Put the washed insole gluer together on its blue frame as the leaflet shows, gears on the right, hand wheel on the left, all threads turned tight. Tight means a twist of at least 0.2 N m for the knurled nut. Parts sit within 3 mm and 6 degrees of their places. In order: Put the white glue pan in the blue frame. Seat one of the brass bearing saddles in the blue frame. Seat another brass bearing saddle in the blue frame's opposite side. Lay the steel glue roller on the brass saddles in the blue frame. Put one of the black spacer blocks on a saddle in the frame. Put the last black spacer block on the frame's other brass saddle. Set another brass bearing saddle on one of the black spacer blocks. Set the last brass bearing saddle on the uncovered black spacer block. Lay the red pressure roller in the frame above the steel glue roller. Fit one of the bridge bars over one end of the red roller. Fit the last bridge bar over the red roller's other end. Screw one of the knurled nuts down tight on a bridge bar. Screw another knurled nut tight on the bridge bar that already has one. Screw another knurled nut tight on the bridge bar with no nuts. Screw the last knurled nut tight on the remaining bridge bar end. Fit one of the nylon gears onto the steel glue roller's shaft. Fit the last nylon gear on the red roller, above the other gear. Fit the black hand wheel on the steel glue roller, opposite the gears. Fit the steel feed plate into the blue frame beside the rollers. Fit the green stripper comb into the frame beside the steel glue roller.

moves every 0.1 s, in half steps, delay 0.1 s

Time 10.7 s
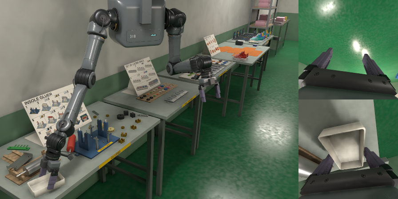C522 R382718515474594477567500426094e419610595 L595644618524594474589490545094e545623710

hold
hold
hold
hold
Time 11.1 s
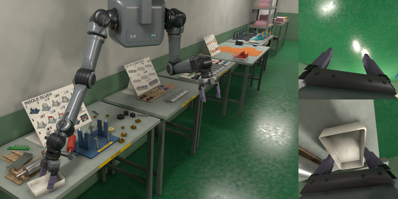C522 R382718515474594477567500426089e419610595 L595644618524594474589490545094e545623710

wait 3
R500480498
R500454498
R498428502
R498408502
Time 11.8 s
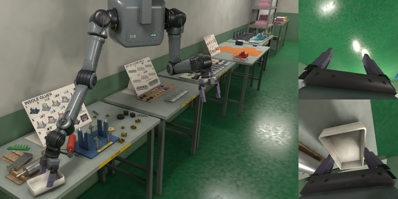C522 R382711515474594477567500426089e420615605 L595644618524594474589490545094e545623710

R500398500e492520552
R500398498e487512537
R500398498
R500404498
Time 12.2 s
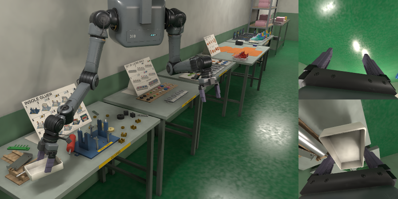C522 R382689515474594477567500426089e418619615 L595645618523594474589491545094e545623710

R500424498
R500448498502500500500
R500474500
hold
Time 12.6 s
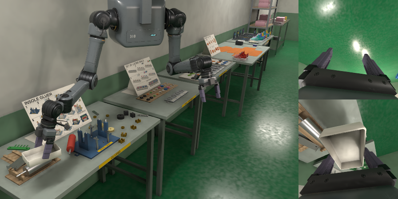C522 R382674515474594477567500426089e416619616 L595644618524594474589491545094e545623710

hold
hold
hold
hold
B500500496
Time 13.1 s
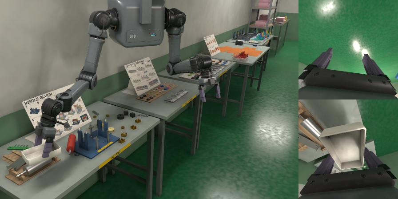C522 R382674515474594477567500426089e416619616 L595644618524594474589490545094e545623710

B500500486
B500500472
B500500458
B499500446
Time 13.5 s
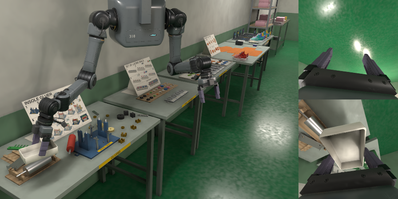C522 R373674522473594479562500422089e411619621 L591644612522594472591490540094e548623705

B499500438
B500500432
B500501430
B500501431
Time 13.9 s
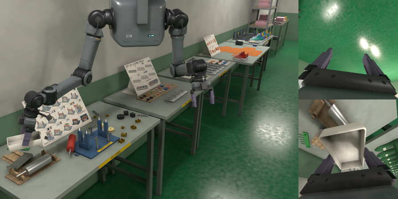C522 R344674547470594485546500411089e402619637 L576644592516594469597490521094e552623691

B499500435
B499500443
B500500454
B500500467
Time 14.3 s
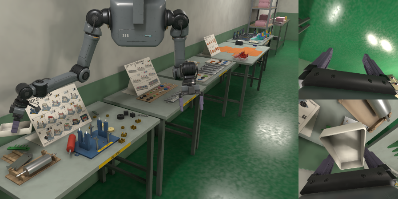C522 R322674576467594491528500404089e396619653 L557645576510594466600490502094e553623679

B500500481
hold
hold
hold
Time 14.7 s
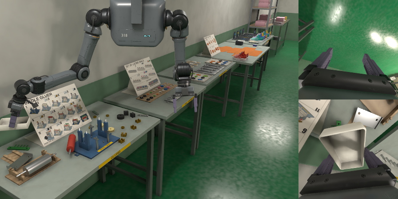C522 R317674584467594492523500403089e395619656 L553645573508594466600490497094e553623677

hold
R504480501
R515460503500496500500
R539460511500490500500
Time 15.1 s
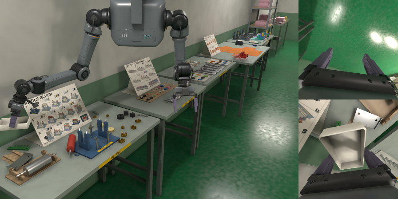C522 R318671584467594492524500403089e395619657 L553644573508594466600490498094e553623677

R563472521502486498500
R587484529502482498500
R600490532502478498500
R606494533502476498500
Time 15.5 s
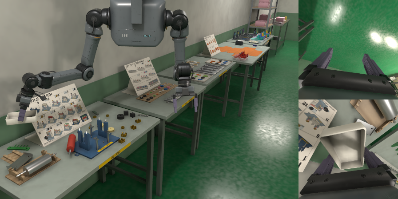C522 R331665588468594489533500406089e401622666 L553644573508594466600491498094e553623677

R604496531502476498500
R604500531502476498500
R606502533500476498500
R606504533500476498500
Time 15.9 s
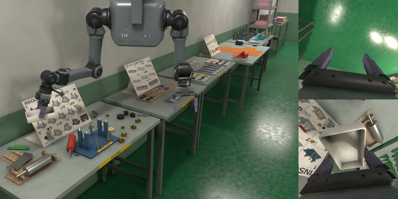C522 R354664595472595485550501414089e412622682 L553644573508594466600491498094e553623677

R606504533500476498500
R606504531500476500500
R606506531500476500500
R604508531498476500500
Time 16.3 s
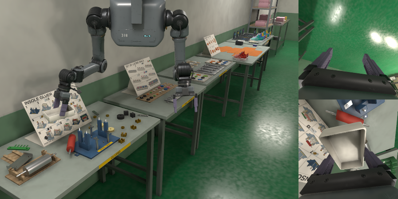C522 R381665603476595479567501426089e411615705 L553644573508594466600490498094e553623677

R603510529498476498500
R601516528498476500500
R599520526498478500500
R582526525500480500500e379468431
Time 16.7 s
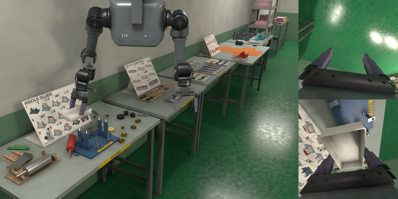C522 R401667609479594474578500437089e391607710 L553645573508594466600490498094e553623677

R575534522500484500500e422488419
R557546520500488500500e460500436
R531554513500492502500e499510474
R518554509500496500500e525516505
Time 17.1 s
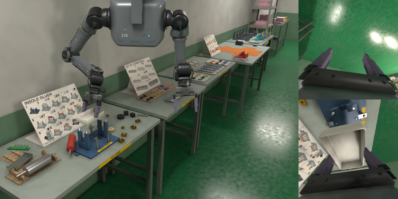C522 R417675614482594471585500447089e370602693 L553644573508594466600490498094e553623677

R509548504e527514515
R500532500e519508513
R498512498e507502505
R498502498
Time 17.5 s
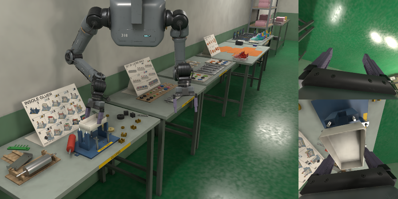C522 R420685615482594471586500449089e375605695 L553644573508594466600490498094e553623677

hold
hold
R500506498
R502512498498500502500
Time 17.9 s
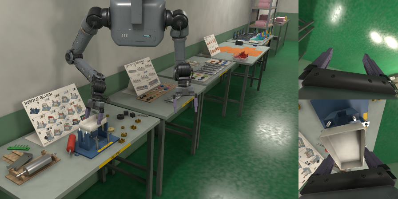C522 R419686615482594471586500449089e376605695 L553644573508594466600490498094e553623677

R504520497
R502526498
R500538500
R500550502
